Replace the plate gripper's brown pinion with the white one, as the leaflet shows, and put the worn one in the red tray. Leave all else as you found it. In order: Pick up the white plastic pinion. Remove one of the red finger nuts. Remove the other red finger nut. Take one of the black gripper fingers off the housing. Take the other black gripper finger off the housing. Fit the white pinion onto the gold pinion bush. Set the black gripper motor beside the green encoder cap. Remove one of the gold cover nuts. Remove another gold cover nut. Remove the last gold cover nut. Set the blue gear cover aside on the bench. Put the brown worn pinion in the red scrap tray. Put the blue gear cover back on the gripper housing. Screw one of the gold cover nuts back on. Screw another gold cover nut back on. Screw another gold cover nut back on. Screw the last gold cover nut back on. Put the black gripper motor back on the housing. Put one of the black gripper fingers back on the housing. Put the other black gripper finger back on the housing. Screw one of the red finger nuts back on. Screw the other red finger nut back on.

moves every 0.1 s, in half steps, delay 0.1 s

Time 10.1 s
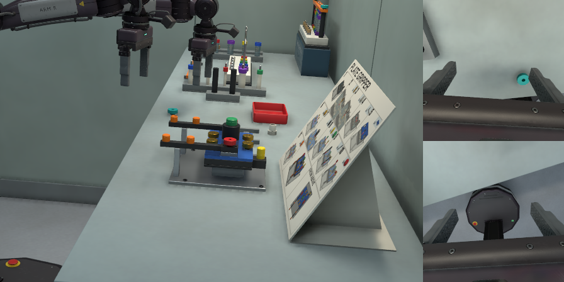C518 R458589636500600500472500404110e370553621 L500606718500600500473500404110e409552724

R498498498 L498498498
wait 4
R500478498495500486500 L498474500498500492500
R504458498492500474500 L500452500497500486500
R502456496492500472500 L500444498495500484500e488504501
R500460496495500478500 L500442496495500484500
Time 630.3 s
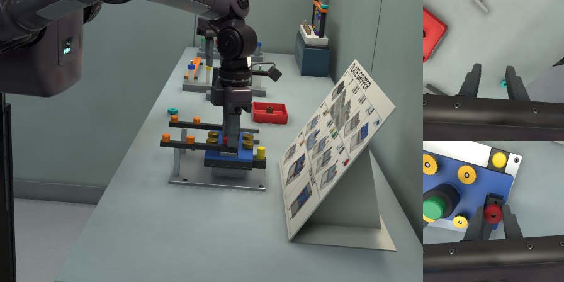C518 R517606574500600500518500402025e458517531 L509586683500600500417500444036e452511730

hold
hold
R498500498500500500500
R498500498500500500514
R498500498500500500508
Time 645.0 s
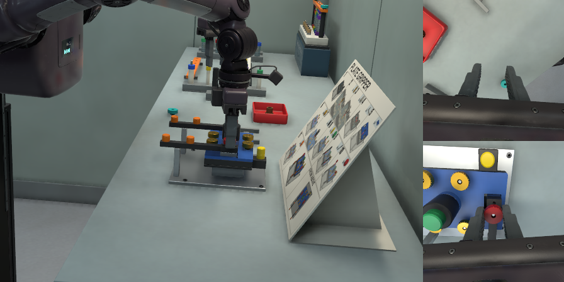C518 R517607574500600500499500400026e459518531 L509586683500600500417500444036e452511730

R498498498500508500500
hold
hold
R498498498500500498515
R498498498500500498507
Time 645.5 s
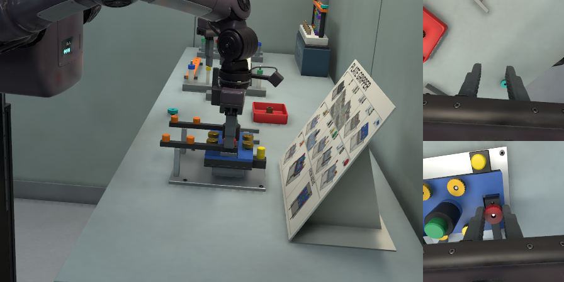C518 R517607574500600500490500400026e459518531 L509586683500600500417500444036e452510730

hold
R498498498500500500500
hold
hold
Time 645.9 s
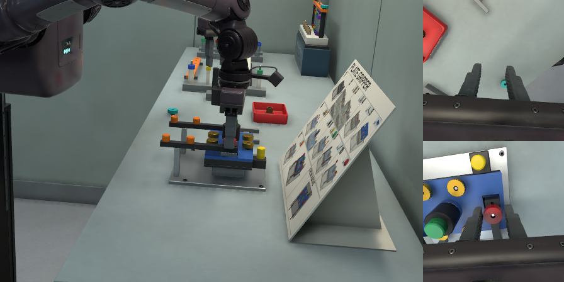C518 R517606574500600500490500400033e459518531 L509586683500600500417500444036e452510730

R496500500500476500500
R496500500500432500500
R498498500500400500500e497478516
R498498498500392500500
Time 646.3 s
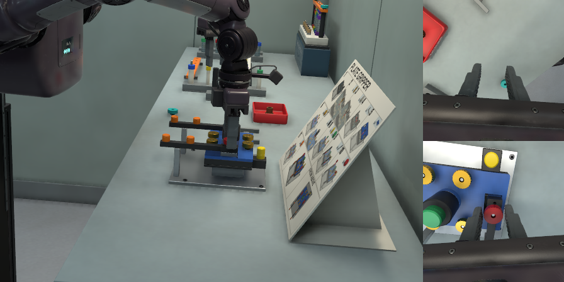C518 R517607574500600500524500403033e459517531 L509586683500600500417500444036e452510730

R496498498500392500500
R496500500500392500500e497478518
R496498498500390500500e499488512
R498498498500390500500
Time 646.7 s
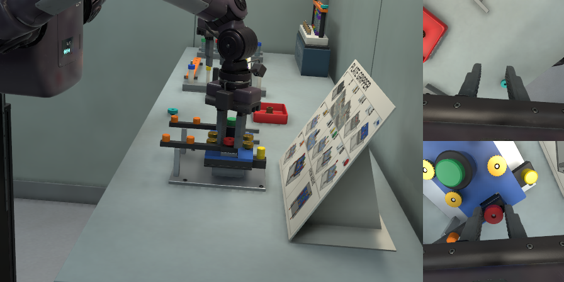C518 R517607574500600500588500453033e457512534 L509586683500600500417500444036e452511730

R498500500500392500500e504502504
R498498498500392498500e504508498
R496500498500392500500
R496500498500392500500e504502504
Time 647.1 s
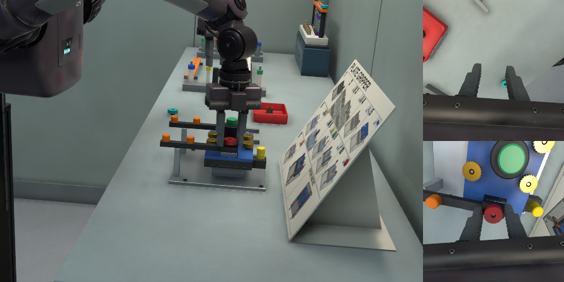C518 R517607574500600500594500534033e457511534 L509586683500600500417500444036e452511730

R498498500500390500500e504506500
R498498498500390500500e504504502
R498498500500392500500e504504502
R498498500500392500500
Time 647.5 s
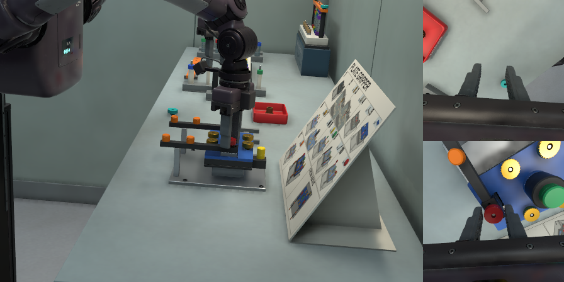C518 R517607574500600500538500593033e457511535 L509586683500600500417500444036e452511730

R496500498500390500500e504504502
R496498498500390500500e504508498
R498500498502392500500e504504502
R498498498502392500500e504504502
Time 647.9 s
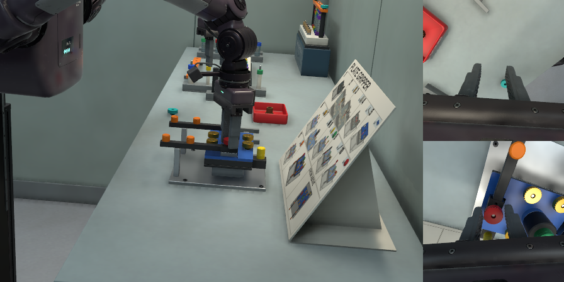C518 R517607574500600500457500590033e457511534 L509586683500600500417500444036e452510730

R496498498500392500500
R498500500500392500500e504504504
R498498500500390500500
R496500498500390500500e504502504
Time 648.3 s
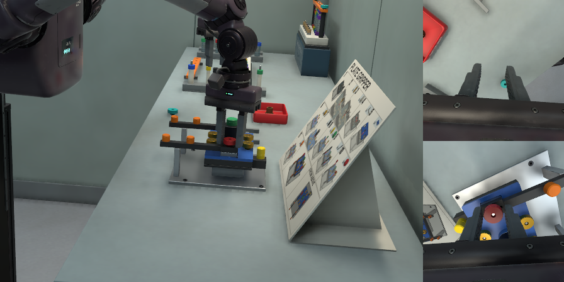C518 R517607574500600500404500529033e457511535 L509586683500600500417500444036e452511730

R496498498500416500500
R496500498500462500500
R498498498
hold
